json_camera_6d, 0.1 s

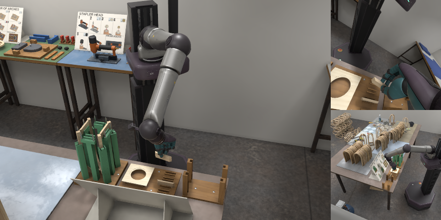R -12 187 1400, 2 84 54, 47 -49 73, 3, tips 15 38 124, 24 56 125, 6 56 125, -10 40 59, -21 40 54. Base. Camera 1086, -2 -83 -55
{"arm": {"position": [-0.012, 0.187, 1.400], "rotation": [-0.882, -0.239, 0.405, 0.470, -0.489, 0.735], "gripper": 0.003, "thumb": [0.015, 0.038, 0.124], "index": [0.024, 0.056, 0.125], "middle": [0.006, 0.056, 0.125], "ring": [-0.010, 0.040, 0.059], "little": [-0.021, 0.040, 0.054]}, "base": [0.000, 0.000, 0.000]}

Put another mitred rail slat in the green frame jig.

{"arm": {"position": [-0.037, 0.150, 1.378], "rotation": [-0.655, -0.397, 0.643, 0.755, -0.375, 0.538], "gripper": 0.000, "thumb": [0.016, 0.052, 0.119], "index": [0.022, 0.048, 0.122], "middle": [0.006, 0.050, 0.122], "ring": [-0.010, 0.041, 0.057], "little": [-0.021, 0.041, 0.052]}, "base": [0.000, 0.000, 0.000]}
